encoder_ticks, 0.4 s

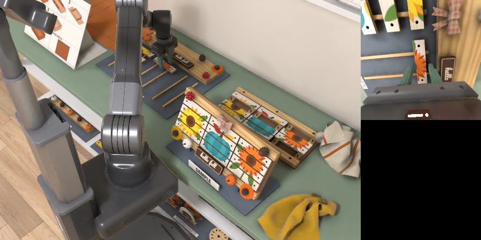R joints -49 64 62 -1 54 134, 521 434 33, 0 -1 -100, 99 10 0, 40. Torso joints 494. Base. Camera -300 -776 1229, 40 55 -73, 79 -61 -2
1487,2776,2750,2042,2668,3569,40,494,0,0,2048

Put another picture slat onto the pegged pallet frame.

1487,2781,2748,2042,2666,3569,0,494,0,0,2048
